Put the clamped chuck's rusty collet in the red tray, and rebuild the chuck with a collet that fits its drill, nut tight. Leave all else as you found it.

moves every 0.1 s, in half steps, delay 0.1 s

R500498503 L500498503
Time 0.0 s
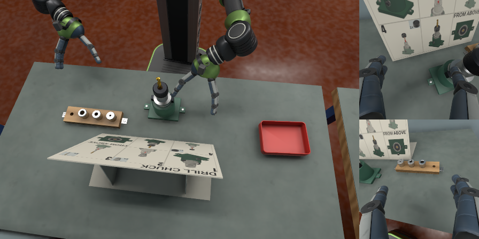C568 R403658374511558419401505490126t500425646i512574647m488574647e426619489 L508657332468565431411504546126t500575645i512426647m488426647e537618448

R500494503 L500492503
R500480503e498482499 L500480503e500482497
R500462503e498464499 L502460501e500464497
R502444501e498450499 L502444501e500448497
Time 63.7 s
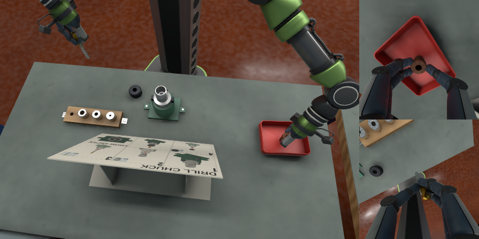C568 R411637381489599506412487546000t500493645i512506646m488511647e414604468 L589678307500600500429500430025t500522644i512480646m488480646e550583377

L499492504t500504500i500496500m500496500
L499480504t500509500i500492500m500491500
L496466502498500499500
L477454497489500494500t500505501
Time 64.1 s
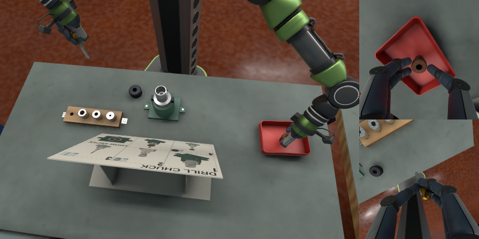C568 R411637381489599506412487546000t500493645i512506646m488511647e414604468 L589677307500600500429500430034t500527645i512475646m488476646e549583378

L453448491479502488500i500497500m500497500
L423452488470504484500
L402458486462504480500
R498498503498500499500 L386466486456504481500
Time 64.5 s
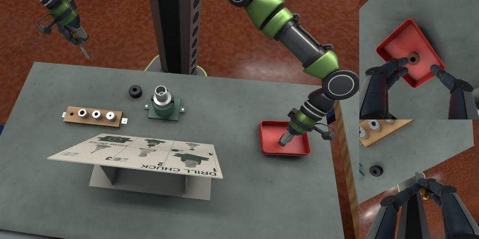C568 R411637381489599506412487546000t500493645i512506646m488511647e414604468 L584669305506599491428498430045t500532645i512470646m488470646e539593387

L379472486454506481500
R500498503 L373474489453506486500
L369476491455508490500
L365478493464508497500
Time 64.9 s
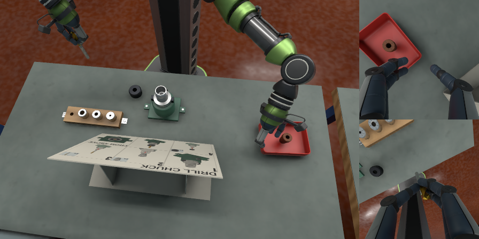C568 R411637381489599505412488546000t500493645i512506646m488511647e414604468 L565664302515593467426489434045t500532646i512470646m488470646e522602403

L361480495476508504500
L358480495487508510500
L358482500494510513500
L358482502496510515500
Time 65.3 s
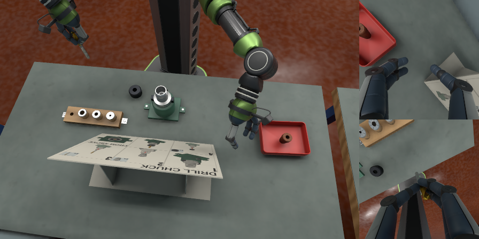C568 R411637381489599505412488546000t500493645i512506646m488511647e414604468 L542661300514587452423479440045t500532646i512470646m488470646e513604415

L357482507498510516500
L358484512499510514500
L359484514500510516500
L358488518500510516500
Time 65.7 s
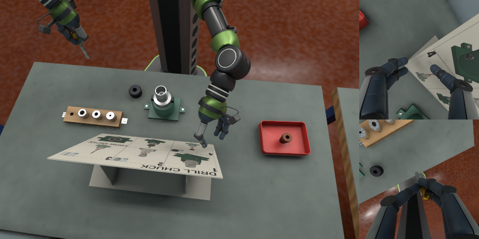C568 R411637381489599505412488546000t500493645i512506646m488511647e414604468 L518658300504587451422472444045t500532646i512470646m488470646e510604421

L359488521500510516500
L359490527500510516500
L361490528500510516500
L361492531503512515500
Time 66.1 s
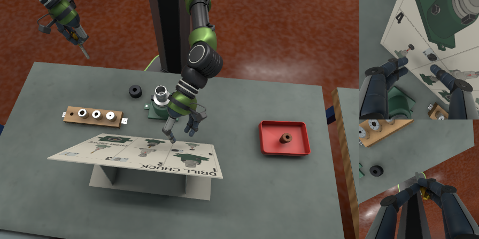C568 R411637381489599505412488546000t500493645i512506646m488511647e414604468 L495657303495587451422466448045t500532646i512470646m488470646e510604425

L363494535503512515500
L362496539503510515500
L363498542503510515500
L364500546504510514500
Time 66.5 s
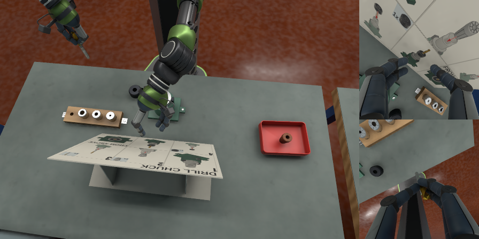C568 R411637381489599505412488546000t500493645i512506646m488511647e414604468 L471656308485587454422461452045t500532646i512470646m488470646e511604427

L366500547507510513500
L369504550519510505500
L374506550531510496500
L379508550538508487500
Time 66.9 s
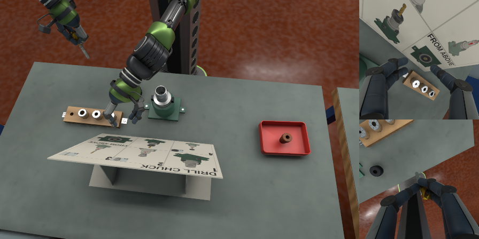C568 R411637381489599505412488546000t500493645i512506646m488511647e414604468 L449656316477588459422458454045t500532646i512470646m488470646e511604425

L386512550542506479500
L392518553543504475500
L401526552539504473500
L418532545535504474500
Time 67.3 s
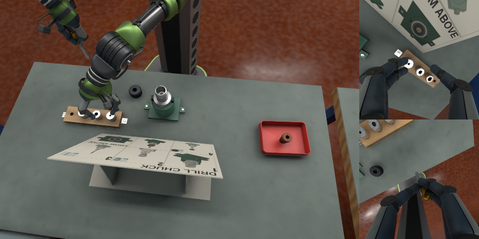C568 R411637381489599505412488546000t500493645i512506646m488511647e414604468 L429659324485597480417477450045t500532646i512470646m488470646e504604413

L439536536527504478500
L464530523518502484500
L482522514510502490500
hold
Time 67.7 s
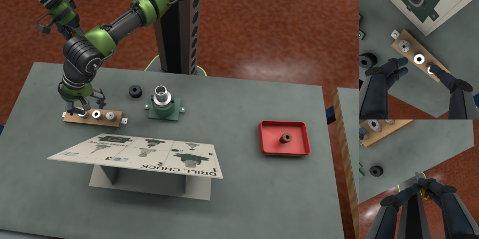C568 R411637381489599505412488546000t500493645i512506646m488511647e414604468 L418665331498600498414497449045t500532646i512470646m488470646e493601404

hold
L502500501
hold
hold
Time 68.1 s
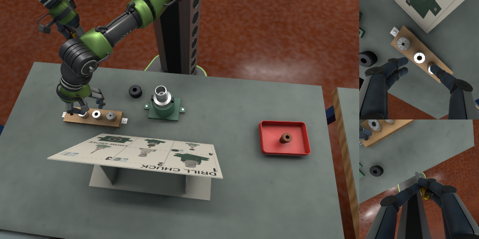C568 R411637381489599505412488546000t500493645i512506646m488511647e414604468 L417666331500600500413500450045t500532646i512470646m488470646e492600403

hold
hold
L502498501
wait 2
L501514498
L501530496
L501548496
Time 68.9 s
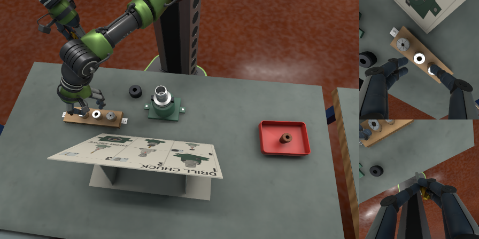C568 R411637381489599505412488546000t500493645i512506646m488511647e414604468 L417668331500600500413500450045t500532646i512470646m488470646e492600402

L501556498
L502550501
L502534501
L502516501
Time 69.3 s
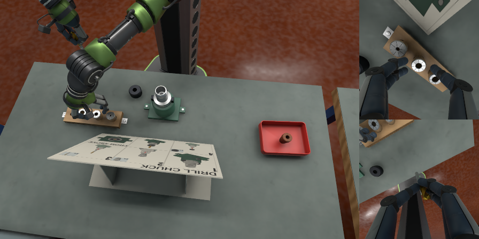C568 R411637381489599505412488546000t500493645i512506646m488511647e414604468 L417676330500600500413500450045t500532646i512470646m488470646e490600401

L502506501
hold
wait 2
Lt500491500i500508500m500508500
Lt500488500i500511500m500512500
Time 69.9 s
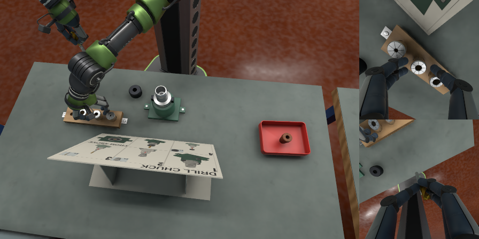C568 R411637381489599505412488546000t500493645i512506646m488511647e414604468 L417678330500600500414500450045t500532646i512470646m488470646e490600400

Lt500488500i500511500m500512500
L500498503t500499500i500501500m500501500
Lt500495498i500502499m500502499
Lt500489495i500506498m500507497
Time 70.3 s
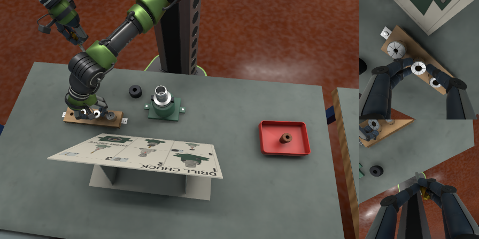C568 R411637381489599505412488546000t500493645i512506646m488511646e414604468 L417678330500600500414500450027t500523646i512479646m488479647e490600400

Lt500484494i500511497m500512496
hold
L500490500i500511497m500513496
L500476500t500489496i500509497m500511496
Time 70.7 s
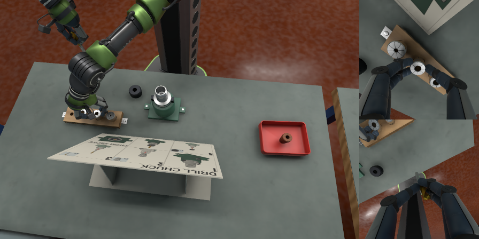C568 R411637381489599505412488546000t500493645i512506646m488511647e414604468 L417678330500600500413500450024t500520644i512480646m488478646e490600400

L502460501t500492498i500507498m500510497
L503450502498500503500
L516438505491500508500t500491497i500508497
L537430511484500518500t500488496i500509497m500511497
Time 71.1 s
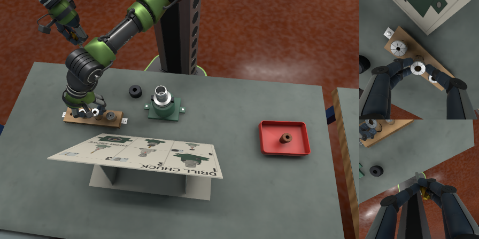C568 R411637381489599505412488546000t500493645i512506646m488511647e414604468 L417673330500600499414499450025t500521645i512480646m488479646e491600401

L563424517474500523500t500486495i500510496m500512496
L586422520469500526500i500510497
L602422522469500524500
L612424522471500520500m500513496
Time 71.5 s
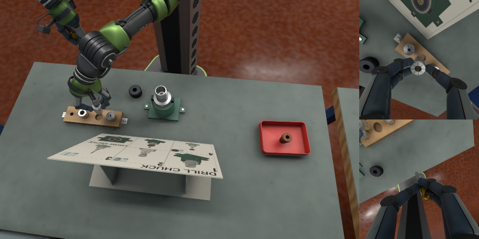C568 R411637381489599505412488546000t500493645i512506646m488511647e414604468 L425661332488598487414483451024t500521645i512480646m488479646e503604413

L617428523477500513500
L618432522485498503500
L618436522495498493500
L621440521506498487500
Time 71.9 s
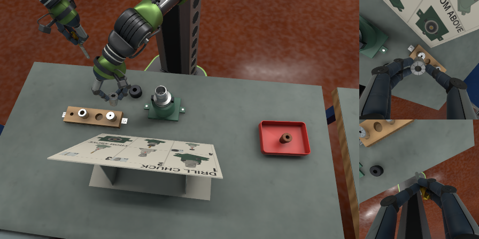C568 R411637381489599505412488546000t500493645i512506646m488511647e414604468 L444649335479594473417469454024t500520645i512480646m488479646e516603431

L622446520516500480500
L622452520527500475500
L616466518534500473500
L607482516537500476500
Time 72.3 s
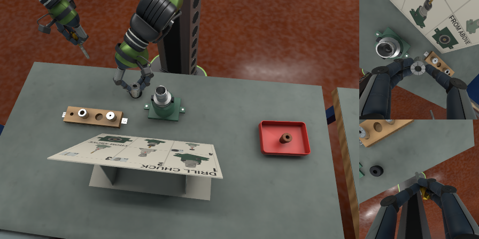C568 R411637381489599505412488546000t500493645i512506646m488511647e414604468 L464640338488597479415479452024t500520645i512480646m488479646e516602438

L584502513533500480500
L552520508524500489500
L526532505
L509536502507500495500
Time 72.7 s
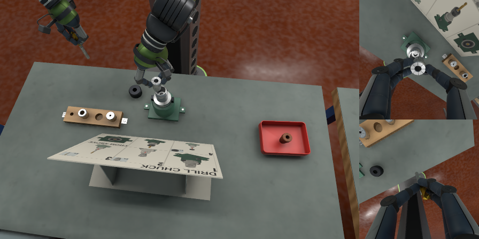C568 R411637381489599505412488546000t500493645i512506646m488511647e414604468 L479639340498600497413497450024t500520645i512480646m488479646e512603434

L503538502
L500536503
L500534503
L500528503
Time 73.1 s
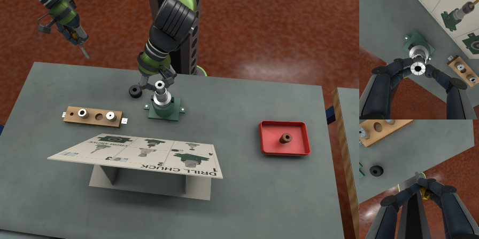C568 R411637381489599505412488546000t500493645i512506646m488511646e414604468 L480646341500600500413500450024t500520645i512480646m488479646e512603433

L500518503
hold
hold
L500500503
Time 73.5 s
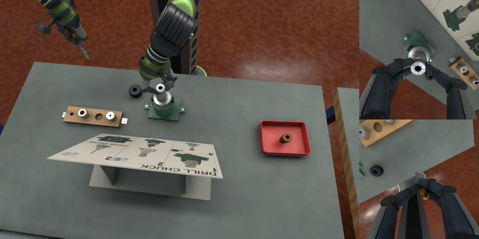C568 R411637381489599505412488546000t500493645i512506646m488511647e414604468 L480650340501600500413500450024t500521645i512480646m488479646e512603434

hold
hold
Lt500490497i500508497m500510497
Lt500497499i500503499m500503499
Lt500501500i500499500m500499500
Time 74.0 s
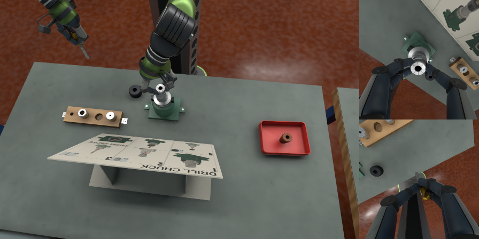C568 R411637381489599505412488546000t500493645i512506646m488511647e414604468 L480650340501600500413500450024t500521645i512480646m488479646e512603434

L499496504t500502500i500498500m500498500
Lt500503500i500496500m500496500
L500494503t500503500i500495500m500496500
L500484503t500508500i500492500m500493500
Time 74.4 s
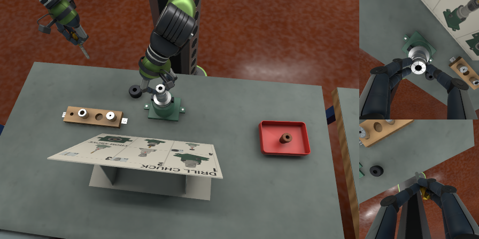C568 R411637381489599505412488546000t500493645i512506646m488511647e414604468 L480650341501600500413500450030t500524645i512477646m488476646e512603434

R503498500 L502470501499498502500
R516492492500498500500 L505456497490498503500
R534486483500494500500 L510446487482496504500
R563476468502488501500 L520444475469494506500m500499500
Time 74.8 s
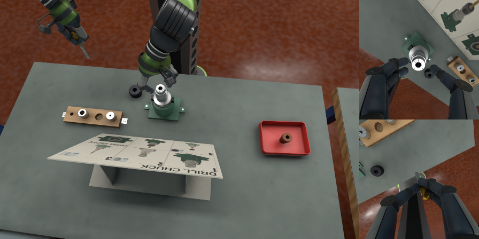C568 R412637380489599505412488545000t500493645i512506646m488511647e414603468 L481645340500600497414498450044t500531645i512471646m488470646e512603434

R590468454502482501500 L531446464464492507500i500499500
R609462443502478501500 L546444452464492507500
R617458439502476501500 L557438443468490502500
R619460436502476501500 L573434440474488500500
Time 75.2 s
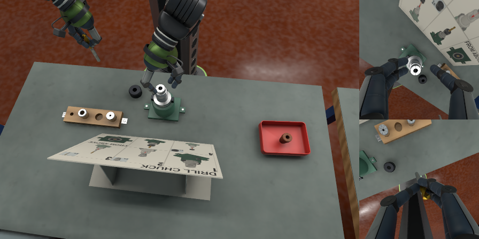C568 R426632372488599505408487536000t500493645i512506646m488511646e415602459 L486636333496598478416485448045t500532645i512470646m488470646e512603438

R619460436502476501500 L584432442481486495500
R619462436500478500500 L597430452485486493500
R621462437500478500500 L604432468487484494500
R621464437500478500500 L611436491488484493500
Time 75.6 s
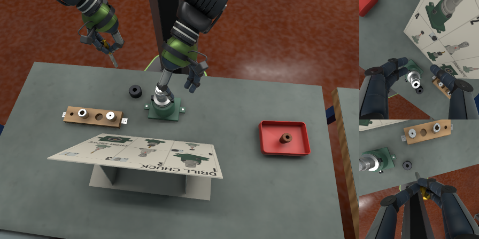C568 R446626361486599504404485523000t500493645i512506646m488511646e421598444 L500625323500595468420481443045t500532645i512470646m488470646e509603434

R621466437500476500500 L617444513489484494500
R621470437502476501500 L616456538491486493500
R620476439502476501500 L612472558491486493500
R613490441502478501500 L600498574491486493500
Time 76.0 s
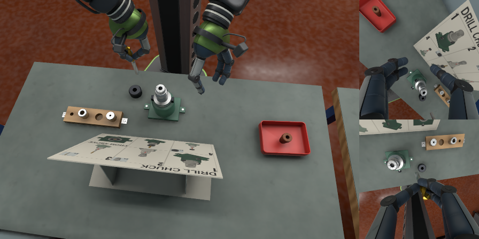C568 R466621350484599504402484510000t500493645i512506646m488511646e430589430 L519616325506592462424479438045t500532645i512470646m488470646e507603432

R598504450500480500500 L585520577492486494500
R566522468 L557536563494488495500
R534532486498492499500 L533540542494490498500
R511534496 L513530523
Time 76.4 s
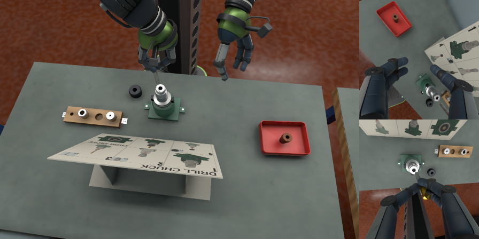C568 R481622341483598503401483499000t500493645i512506646m488511646e440579419 L533619336511590458428478434045t500532645i512470646m488470646e499601440

R500528500
R499516502
hold
hold
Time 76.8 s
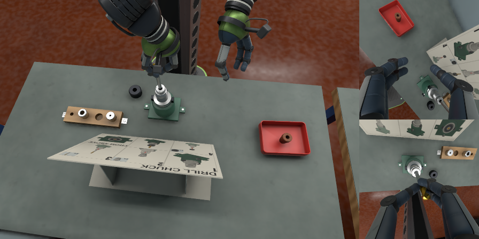C568 R482627341483599502401483498000t500493645i512506646m488511646e441578418 L534622337512590457430477433045t500532645i512470646m488470646e496600444

hold
R499498504 L500498503
hold
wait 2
L499498504
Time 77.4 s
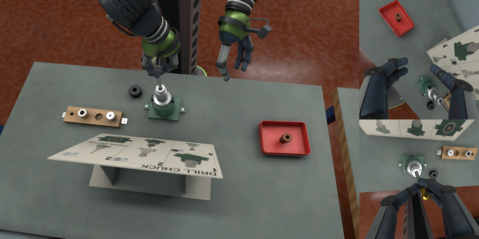C568 R482627341484599502401484498000t500493645i512506646m488511646e440578419 L534622337512590457430477433045t500532645i512470646m488470646e496600443

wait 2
R499500504
R498502506 L498498503
R498506506
R499508504
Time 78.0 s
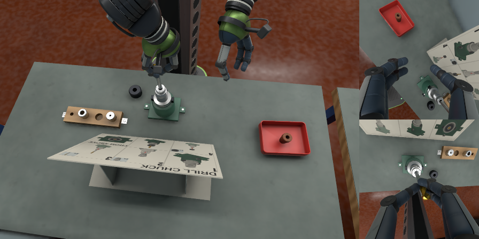C568 R482627341483599502401484498000t500493645i512506646m488511646e440579419 L534622337512590457430477433045t500532645i512470646m488470646e496600444

R499510504
R499512504
R499516504
R499524502
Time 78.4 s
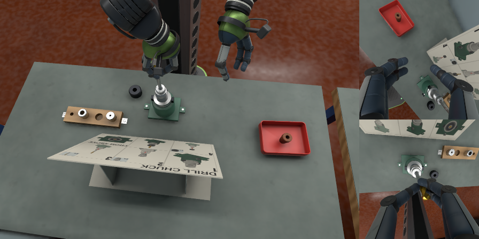C568 R482629341483599502401483498000t500493645i512506646m488511646e440579419 L534622337512590457430477433045t500532645i512470646m488470646e496600444

R499536502
R499546502
R500552503
R499550504
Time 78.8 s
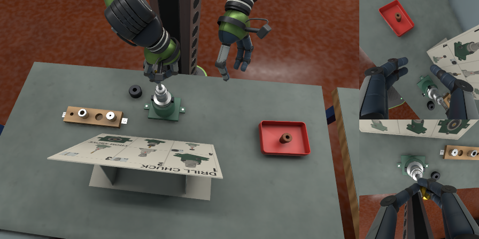C568 R482636341483599503401483498000t500493645i512506646m488511647e440579419 L534622337512590457430477433045t500532645i512470646m488470646e496600444

R499542504
R499530504
hold
R499506504
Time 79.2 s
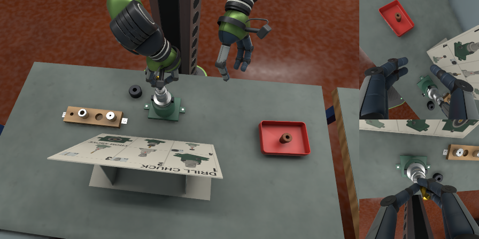C568 R482643341483599502401483498000t500493645i512506646m488511646e440579419 L534622337512590457430477433045t500532645i512470646m488470646e496600444

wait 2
Rt500502499i500501500m500498499
R499500504t500488501i500514501m500510500
Rt500475502i500522502m500522501
Rt500471501i500526501
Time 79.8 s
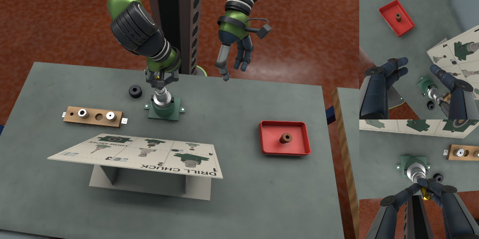C568 R482643341484599502401484498000t500492645i512507645m488512646e440579419 L534622337512590457430477433045t500532645i512470646m488470646e496600444

R498496503t500477500i500527500m500521500
R499492502t500487499i500516499m500512499
R499482502
R500468503i500502500
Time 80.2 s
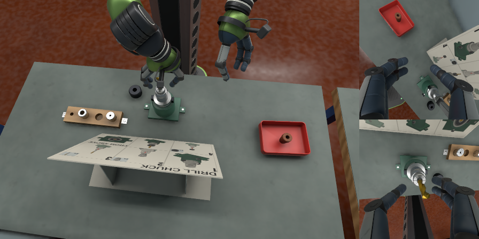C568 R482643341483599502401483498056t500463646i512536647m488536647e440579419 L534622337512590457430477433045t500532645i512470646m488470646e496600444

R500450503
R499434504
R491422508494498495500
R478420515486496489500
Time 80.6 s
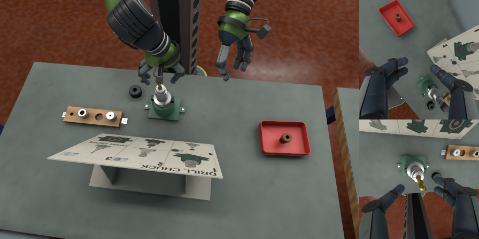C568 R482636341484599502401484498060t500461645i512539646m488538646e440579420 L534622337512590457430477433045t500532645i512470646m488470646e496600444

R454442530479494481500
R428470545473494476500
R409506558469492475500
R402536563466492476500
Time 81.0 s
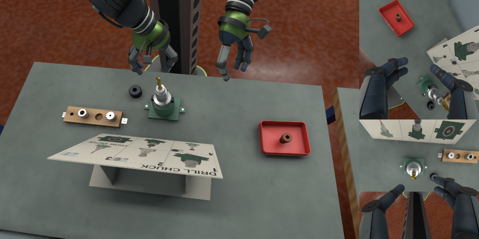C568 R476626344493599492400492497060t500461645i512538646m488538646e434587428 L534622337512590457430477433045t500532645i512470646m488470646e496600444

R404566560469492481500
R414586554476492489500
R428604545488492496500
R440614537499492502500
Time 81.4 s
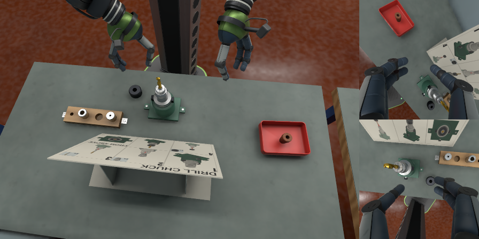C568 R461634353505596474400503493060t500461645i512538646m488538646e422599449 L534622337512590457430477433045t500532645i512470646m488470646e496600444

R453622527512492504500
R464626520522494507500
R476624514533494510500
R485616509535494510500
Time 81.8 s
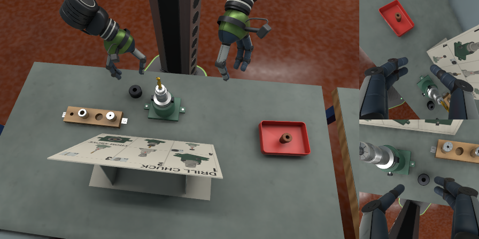C568 R453654358505597478401502488060t500461645i512538646m488538646e419601454 L534622337512590457430477433045t500532645i512470646m488470646e496600444

R492592504532494508500
R495568503526496505500
R498538503
R499516504
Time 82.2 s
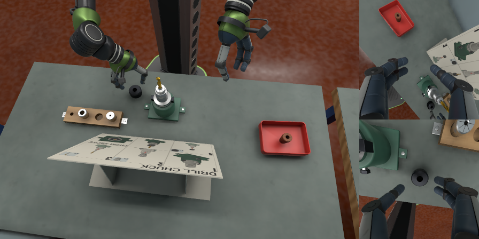C568 R450671359501600497401500485060t500461645i512538646m488538646e421597442 L534622337512590457430478433045t500532645i512470646m488470646e496600444

hold
hold
hold
hold
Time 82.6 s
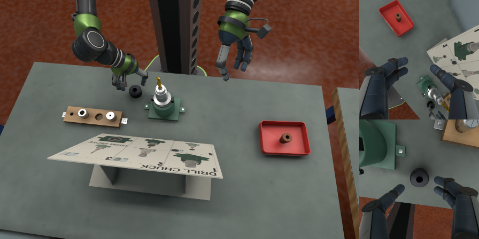C568 R450674359500600500401500485060t500461645i512538646m488538646e421596440 L534622337512590457430477433045t500532645i512470646m488470646e496600444

hold
hold
R500500500
hold
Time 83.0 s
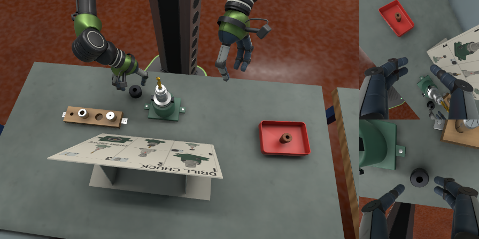C568 R450674359500600500401500485060t500461645i512538646m488538646e421596440 L534622337512590457430478433045t500532645i512470646m488470646e496600444

hold
hold
R500514503
R500530503
R500548503
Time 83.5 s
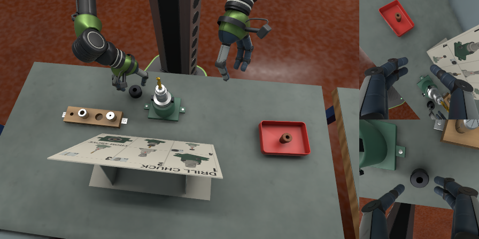C568 R450674359500600500401500485060t500461645i512538646m488538646e421595439 L534622337512590457430477433045t500532645i512470646m488470646e496600444

R499558502
R499552502
R499536502
R499518504
